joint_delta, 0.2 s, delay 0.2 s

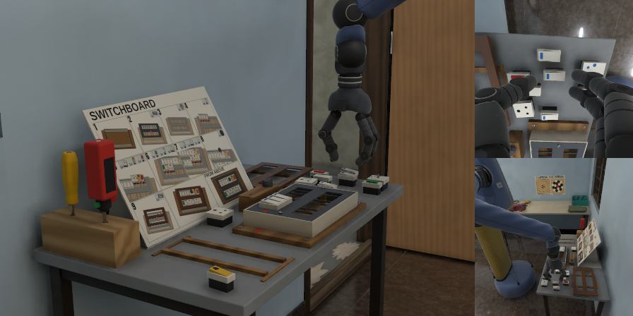R joints 87 66 -120 97 -58 -5 -56, 646 -573 80, 0 0 -100, -100 9 0, 53, tips 0 -38 176, 15 37 178, -15 37 178. Torso joints 814. Camera 136 995 467, 46 -86 -23, -88 -47 -2

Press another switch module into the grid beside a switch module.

R477486491484530497488501t500500500i500500500m500500500 T502
